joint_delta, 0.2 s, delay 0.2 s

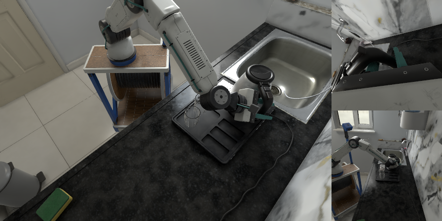R joints -40 45 80 94 47 -86, 772 636 162, -2 94 -35, 83 -18 -52, 39. Camera 1160 293 711, -58 -5 -81, -3 100 -4

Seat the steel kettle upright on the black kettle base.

R500514486504512523461
